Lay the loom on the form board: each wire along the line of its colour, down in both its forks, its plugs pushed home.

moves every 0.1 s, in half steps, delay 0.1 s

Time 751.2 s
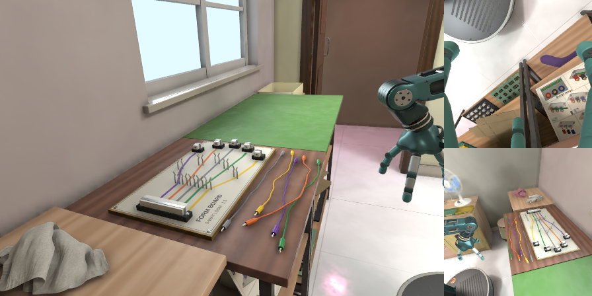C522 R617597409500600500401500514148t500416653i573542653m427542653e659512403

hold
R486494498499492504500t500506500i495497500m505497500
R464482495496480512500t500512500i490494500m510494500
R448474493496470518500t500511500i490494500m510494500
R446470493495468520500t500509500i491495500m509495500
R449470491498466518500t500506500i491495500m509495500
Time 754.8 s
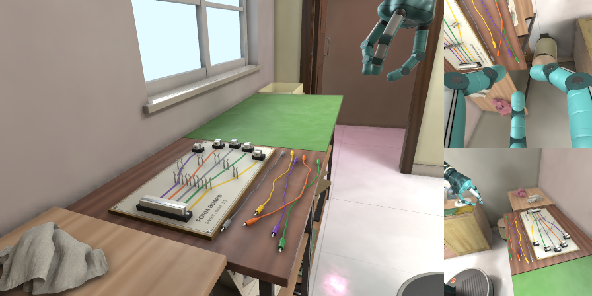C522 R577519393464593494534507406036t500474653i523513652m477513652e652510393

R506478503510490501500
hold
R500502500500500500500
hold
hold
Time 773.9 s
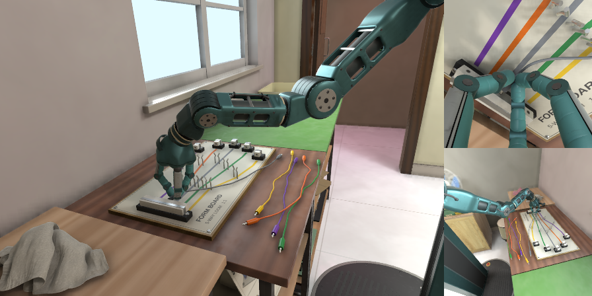C522 R464591404488599506594513470001t500486651i504503651m493504650e551537413

R493496489496498503500
R492494485491498505500
R489494478491500505500
R484494470491500505500
R482494465
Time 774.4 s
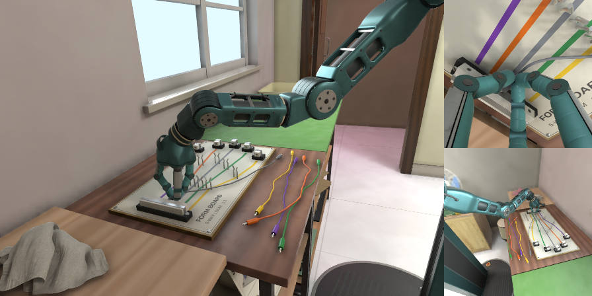C522 R464591403487599503594513469001t500486651i505503651m493504650e552538413

R482492467493498505500
R484492468
R484492468
hold
hold
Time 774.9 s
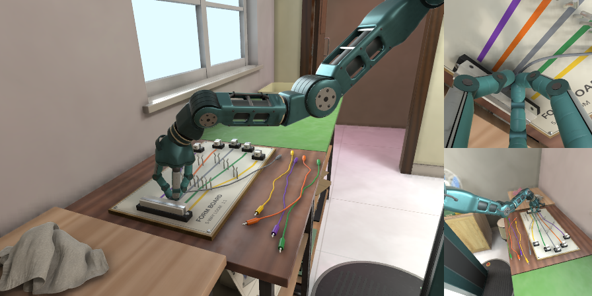C522 R463591402486599502594513469001t500486651i505503651m494504650e551536412

R492496485t500524486i473484475m525486478
R500496502t500508494i492496491m507496492
R505496509t500492500i513508500m488507501
R505494511t500488501i519511502m484510502
R507486511t500487502i517510503m484509504
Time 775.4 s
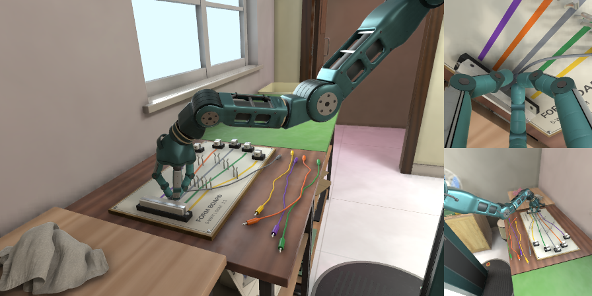C522 R463590403485599500594515470011t500482651i509505649m489506649e553539414

R504476513t500493501
R501480508
R499492504t500501500m499501500
hold
R500500498
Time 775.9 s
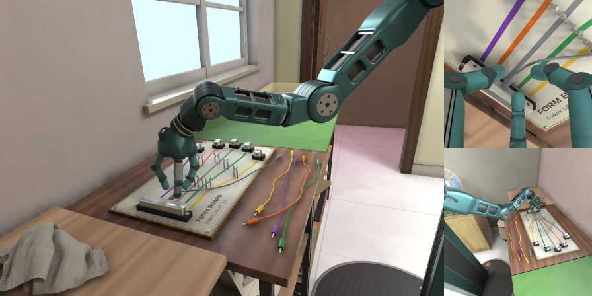C522 R464587405485599499594515470037t500473652i523513652m477513652e553540415

Rm501500500
R504482501500502500500t500502499i497498499m503498499
R509458505500504498500t500500501i500500501m500500501
R533456524500508498500t500503499i496498499m504498499
R562472550499510496500t500500501i500500501m499500500
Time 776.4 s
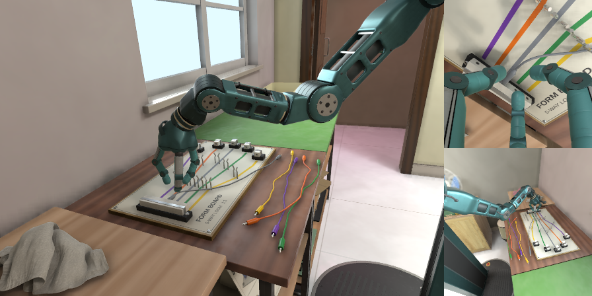C522 R465581405485599500594514468035t500474652i522513652m478513652e553540415

R584492567499512494500
R589498572499512494500t500499500
R589502572501512494500i501500500
R589502572501512494500
R589502572499512492500
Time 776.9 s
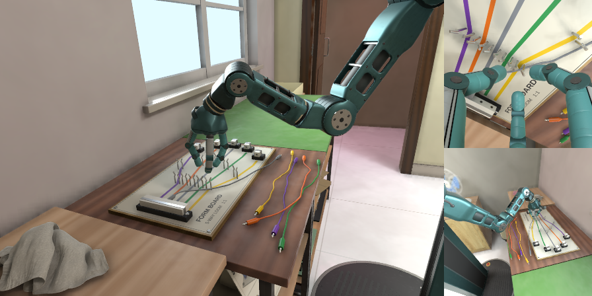C522 R486579422488599500590511458035t500474652i522513653m478513652e566552422

R589502572499512494500
R591502572501512494500
R591502572501512494500
R589500572499512492500
R587500572499512492500
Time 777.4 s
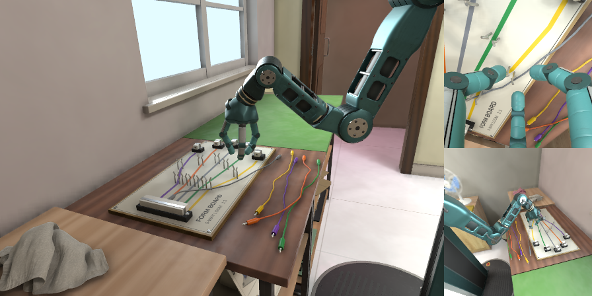C522 R509579440493600500586507449035t500474652i522513653m478513652e581560429

R588506570501510494500
R588514570501512494500
R586524568501512494500
R582534567499512494500
R569536555499510494500
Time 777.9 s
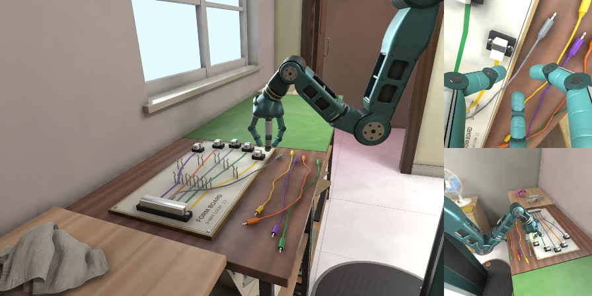C522 R532583458497600500580502440035t500474652i522513653m478513652e597565433

R555532543501508496500
R533520526
R515508512502502498500
hold
hold
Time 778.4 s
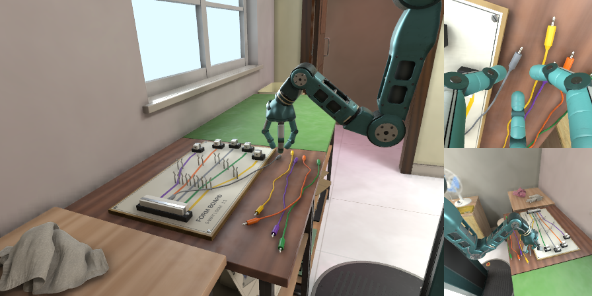C522 R542588466500600500577500436035t500474652i522513653m478513652e607566432

R498518500i499499500
R498536502t500504501i495497500m503498501
R500542502
R500536502t500505500i495497500m504498500
R498526500t500506500i495497500m505497500
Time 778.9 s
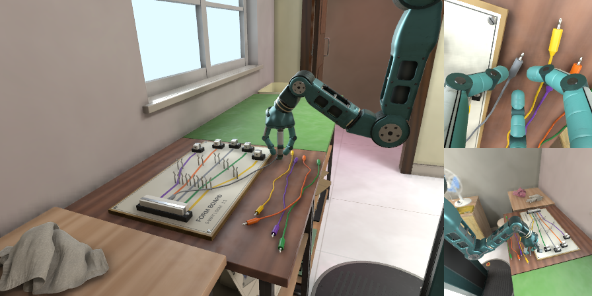C522 R542595466500600500577500436027t500478653i518510653m480511653e610566431

R500516500t500506500i495497500m505497500
R500510500t500506500i495497500m505497500
R500508500t500506500i495497500m505497500
R500510500498502500500t500504500i495497500m505497500
Rt500500499i499500500m505497500
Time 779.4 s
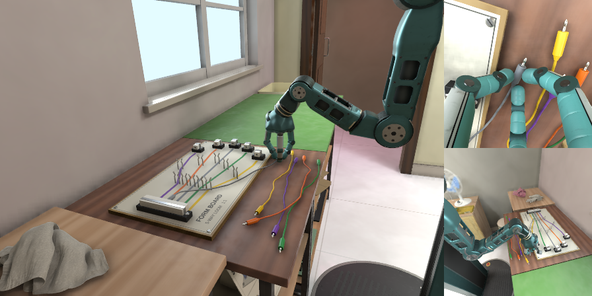C522 R542597466499600501577501436013t500486653i513507653m487508653e611566431

Ri500500499m506497499
Rt500509496i490494495m509495495
Rt500521490i476486485m522487485
Rt500530482i466480472m532482472
Rt500532479i465480468m533481469
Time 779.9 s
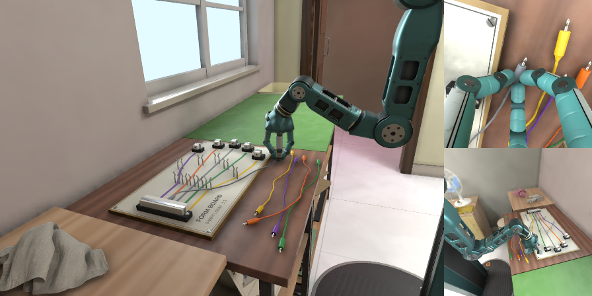C522 R541597466499600500577501436004t500487652i508505651m493504650e611566431

Rt500528482i470483474m528484476
Rt500525486i475485480m523487481
Rt500521489i479488485m519489486
R504504499500500498500t500517492i484491489m514492490
R503482492506504501500t500513494i489493493m509495494
R504454484513508506500t500509497i494496497m504498498
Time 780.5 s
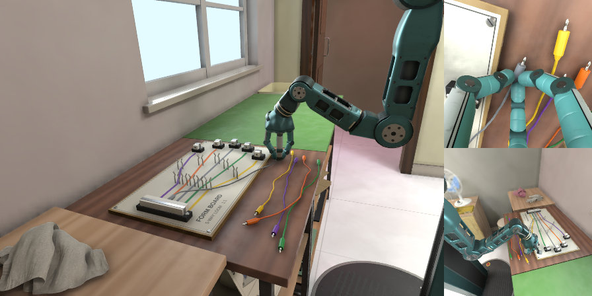C522 R542597466499600501577501436004t500486653i508505651m493504651e611566430

R507428465521510509500t500508496i495497497m503498498
R513416443527512510500t500508496
R519412428529514510500
R520416424529514510500
R520416424529512510500
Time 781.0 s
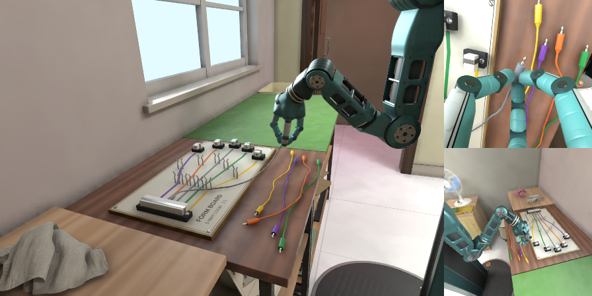C522 R544578454492597523569522431006t500486653i509505652m492505651e613566429

R518416424529512510500
R513412427529512510500
R507410432527512512500
R488406454523508513500
R469402478520506517500
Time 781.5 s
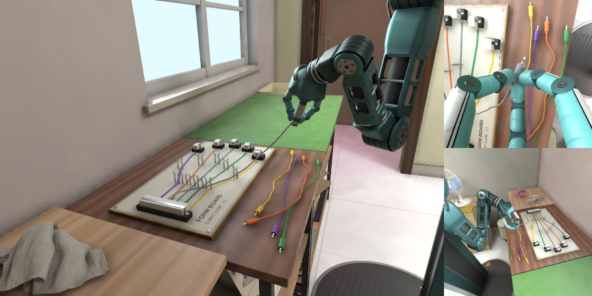C522 R547555437485587547558546433006t500486653i509505652m492505651e602565422

R449406507518502518500
R438418530514498518500
R430438556508494515500
R428458573504492513500
R427474583502492512500
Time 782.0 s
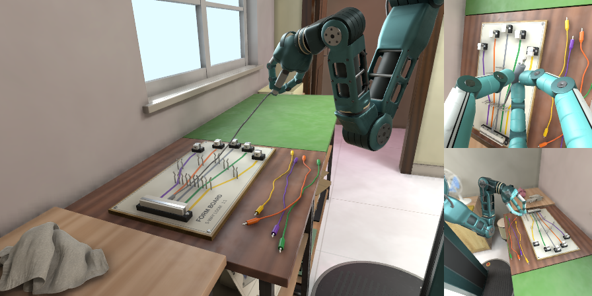C522 R531534446472578556551562440006t500486653i509505652m492505651e582559415

R424482585499490510500
R423492583495490505500
R419500580494488499500
R417510580493488495500
R419518580489488494500
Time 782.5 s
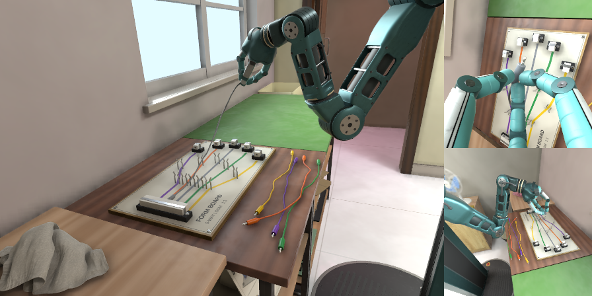C522 R511532467466579551555560442006t500486653i509505652m492505651e571555428

R437536579489488493500
R462556576489490493500
R492574565491492493500
R511584556493492491500
R520590545493494491500
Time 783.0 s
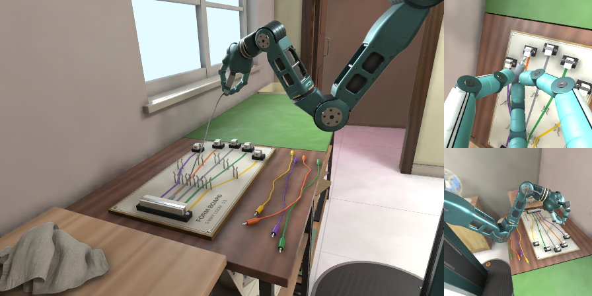C522 R503546485469586541563551442006t500486653i509505652m492505651e574556440

R519590539495494493500
R516592532495494493500
R513590528497494494500
R509588521497494496500
R506586515498494498500
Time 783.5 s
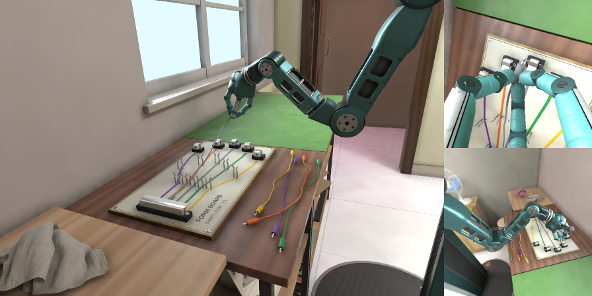C522 R507569493472589536569545443006t500486653i509505652m492505651e586561440

R505582511498492498500
R503576504498492498500
R492552483498490500500
R479524457496486503500
R473506444493486509500
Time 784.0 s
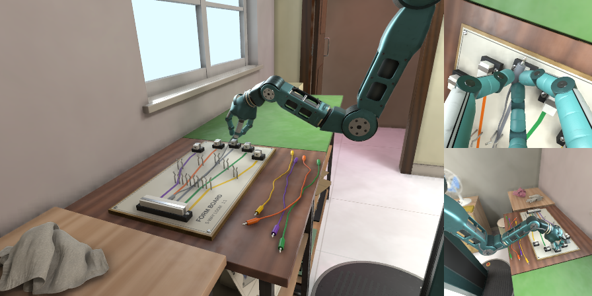C522 R505585490470590532574543448006t500486653i509505652m492505651e593563438

R475506446492486513500
R483518461490488517500
R491528477489490521500
R499522492492494515500
hold
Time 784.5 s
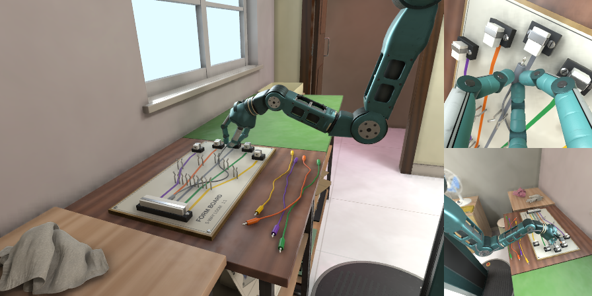C522 R501589481455587521572549452006t500486653i509505652m492505651e599565436

hold
hold
R502506502498504500500
R503510506498506502500
R505508509
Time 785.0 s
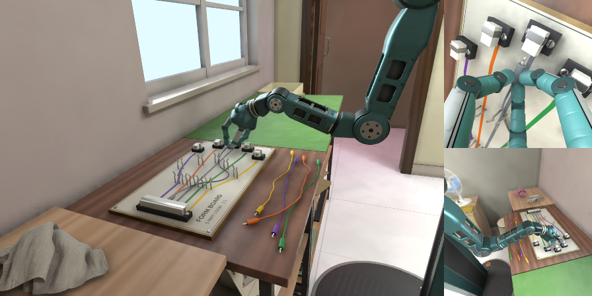C522 R501590482455587521571549450006t500486653i509505652m492505651e599565435

R505502511
R504498513500502500500
R504498513
R505498511
hold
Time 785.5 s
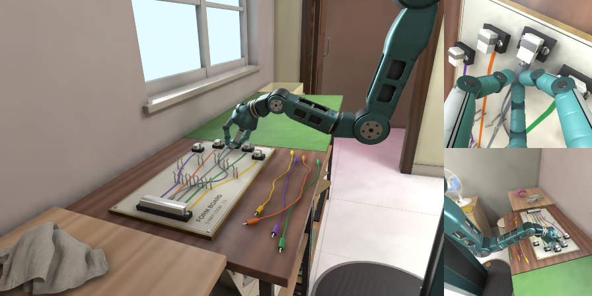C522 R502590484455587521570549449006t500486653i509505651m491505651e599565436

hold
hold
R504498513506500497500
R508498517511500495500
R513498526511500495500
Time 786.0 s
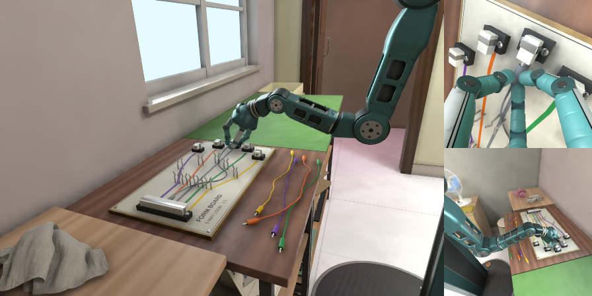C522 R502590484455587522571550450007t500486653i509505652m491505651e599565436

R516500532t500510496i492496496m507496497
R514500532506502497500i492495496m508495496
R512498530t500512495i491495495m509495495
Rt500512494i490494494m511494494
Rt500513494i489494493m512493493
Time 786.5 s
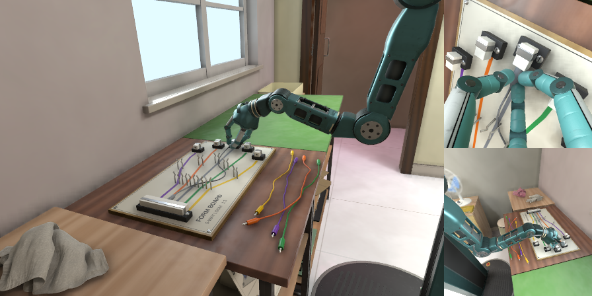C522 R504590486456587524572550452006t500486653i508505652m490506652e599565436

R507498521t500510496i491495495m509495495
R501498510t500503498i497498498m503498498
R496498499t500499500i501500500m499500500
R493496493t500499500i501501500m499501500
R493492493t500498500i502501500m498501500
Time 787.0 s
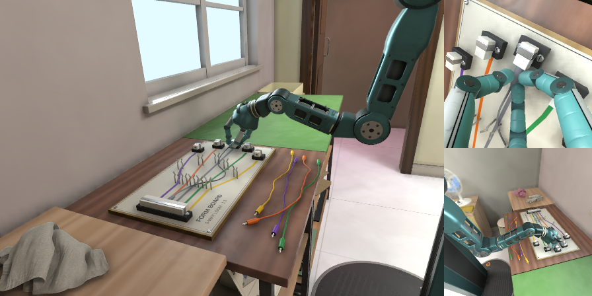C522 R503590485457587526572550451009t500484654i509505652m490506652e599565436

R493482493t500498500i502501500m497502500
R495474493t500495499i506503499m494503500
R497478496t500491499i510506498m490506500
R498492498t500491499i511506499m490506501
Ri508504501
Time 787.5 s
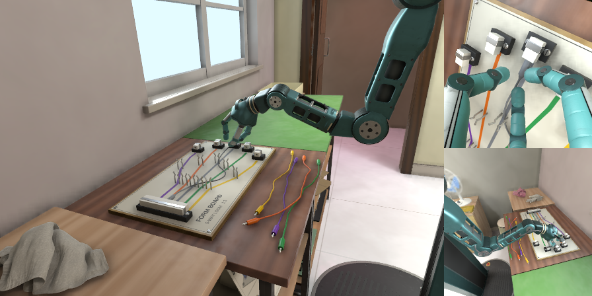C522 R502586484457586527572550452030t500476653i520512651m481511652e598565436

Ri503502501
R502496500t500501500i500500501
R503474494498498498500t500501500
R505454480495498493500
R507458444493498489500
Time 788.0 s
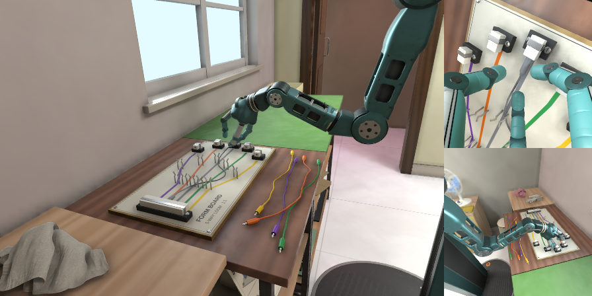C522 R503582482459588525573548452036t500474652i523513653m477513652e596564436

R514478409492498485500
R519494387492498483500
R519498383490496483500
R519500385490496483500
R519500385490496485500
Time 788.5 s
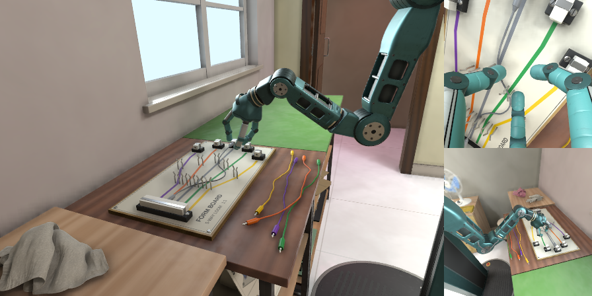C522 R507579458469593518579536451036t500474652i523513653m477513652e595564432

R517500385490498485500
R517500385490498483500
R519500385490496483500
R519500385490496483500
R519506385490496483500
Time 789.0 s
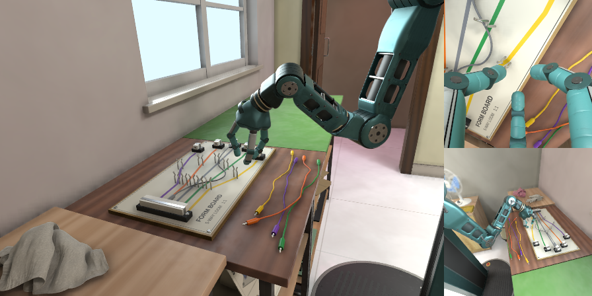C522 R512580426484598509585519451036t500474652i523513653m477513652e590563424

R517512387490496483500
R516524389490496485500
R518534395490496485500
R515536413492498487500
R510532437493498489500
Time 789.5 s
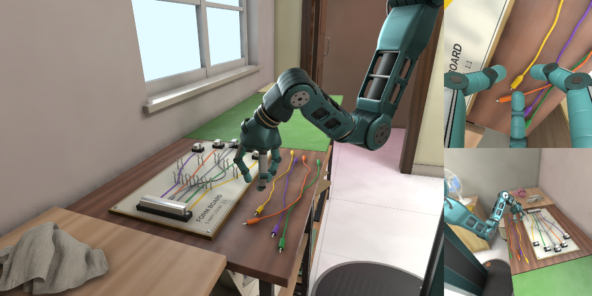C522 R517586398497600502588503452036t500474652i523513653m477513652e586560415

R505518464
hold
hold
hold
hold
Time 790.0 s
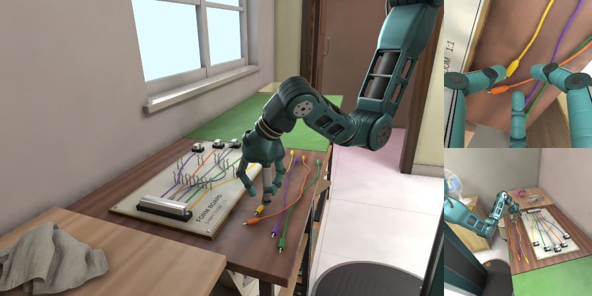C522 R517588394500600500588500453036t500474652i523513653m477513652e585560414

R500518500t500502500i497498499m502499500
R500534500500502498500t500505500i495497499m504498500
R500540500500504498500i495497500
R498534500t500505500i496498500m504498500
R500526500t500505500i496498500m504498500
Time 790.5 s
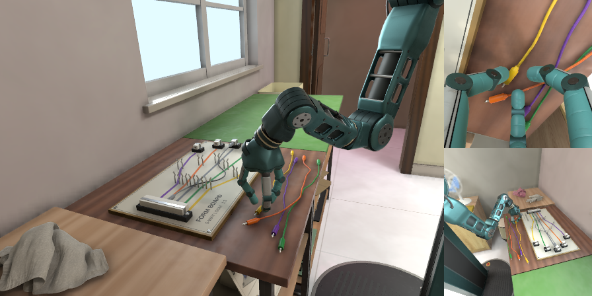C522 R517595394500600500587500451026t500479652i518510653m481511652e587561415

R500516500t500505500i496497500m504498500
R500510500t500505500i496498500m504498500
R500508500t500499500i496498500m504498500
R502508500i496498500m504498500
Ri496498500m504498500
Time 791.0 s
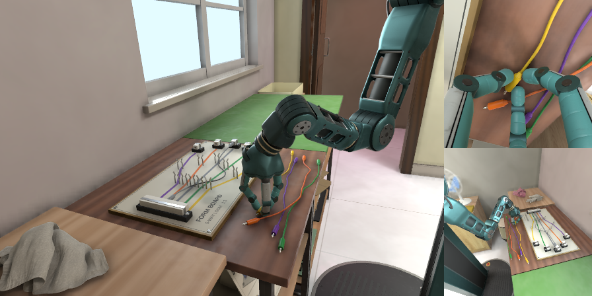C522 R517597393500600500587500451015t500483652i513507652m486508652e587561415

Ri496498500m504498500
Ri496498500m504498500
Ri496498500m504498500
R500508502i500500501m504498500
Ri501500500m504498500
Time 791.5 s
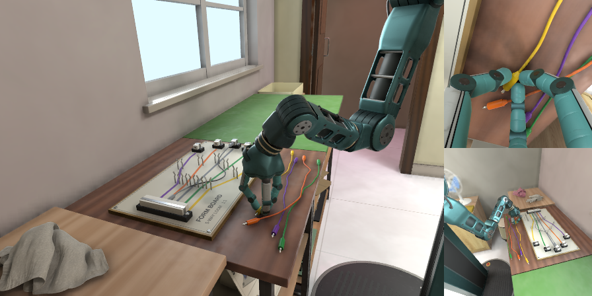C522 R518597393500600500587500451010t500482652i509505652m490506652e587561415

Rm502499500
Rt500511495i485492491m513492492
Rt500522488i472484479m525485480
Rt500520489i475485481m524486481
R502504500t500506498i493496496m507496496
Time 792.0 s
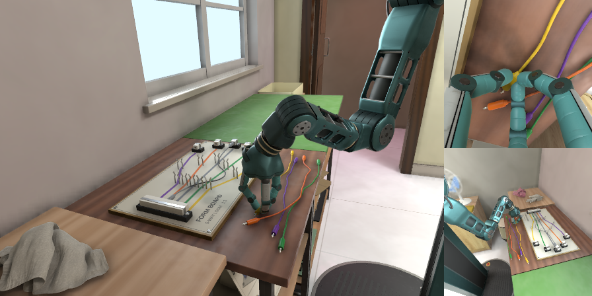C522 R517597393500600500587500451003t500484651i506504651m494503651e587561415

R502502500t500497501i503502501m497502501
R502496500t500497501i504502501
R500490502t500496501i504502501m497502501
R500476502t500497500i504502500m497502500
R500464500t500494500i508505500m492505500
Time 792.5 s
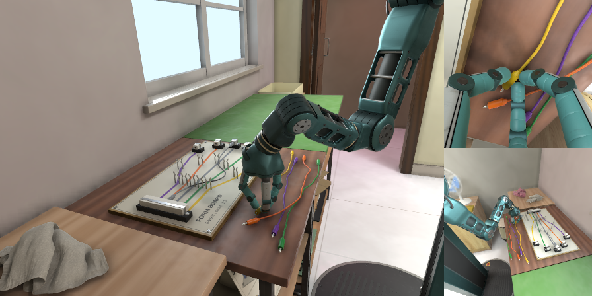C522 R517596394500600500587500451012t500480652i510506652m491505652e587561415

R500462500t500491500i512507500m487508500
R500466500t500494500
R500478500t500498500
R500490500t500502500
R500498500
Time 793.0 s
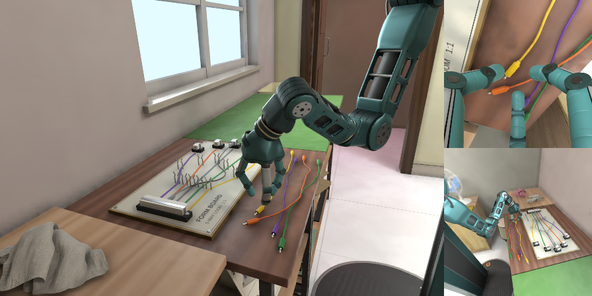C522 R517588394500600500587500451036t500472652i522513652m478513652e585560414

Rt500501500
hold
hold
R502518498500504500500t500502500i499500500m501500500
R502534498500510500500t500505500i496498500m504498500
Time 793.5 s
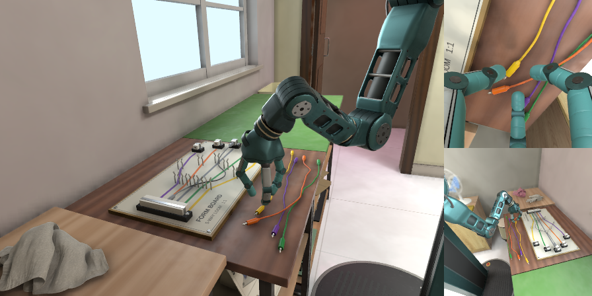C522 R517589393500600500587500450036t500474652i523513652m477513652e585560414

R502540498500512500500
R500534498500510502500t500505500i496498500m504498500
R500526498t500505500i496498500m504498500
R500516500500502500500t500505500i496498500m504498500
R500510500t500505500i496498500m504498500
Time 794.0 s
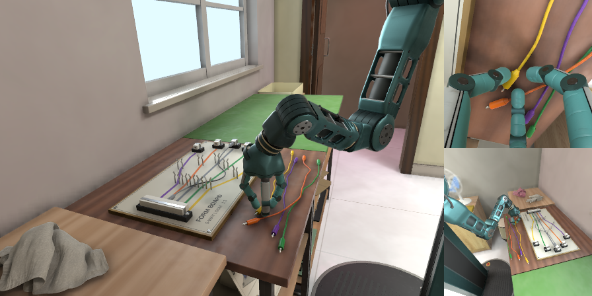C522 R518597393500600500583500445022t500482652i517510652m483510652e587561414

R500508500t500499500i496498500m504498500
R502508500i496498500m504498500
Ri496498500m504498500
Ri497498500m504498500
Ri497498501
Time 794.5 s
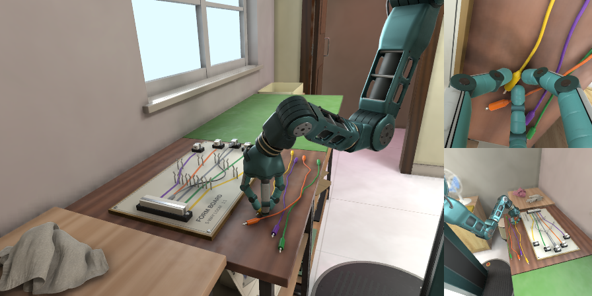C522 R518597393500600500583500444014t500482652i512507652m487507652e587561414

Ri497498500m504498500
Ri496498500
Ri496498500m504498500
Rt500504498i495497497m506497497
Rt500517492i481489487m519489487
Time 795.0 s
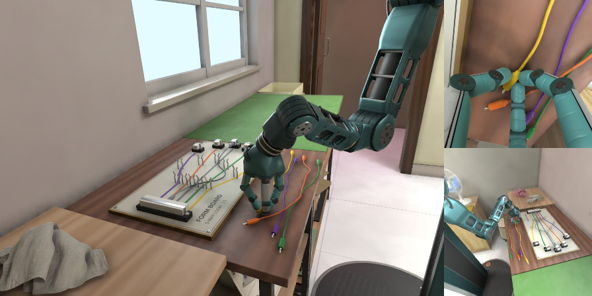C522 R518597393500600500583500445009t500481652i508505652m491505652e587561414

Rt500527484i470483473m529483474
Rt500529482i468481470m531482471
R502498500t500526484i471483474m527484476
R502476500500496500500t500524486i473484477
R492452501501494504500i474484477m526485477
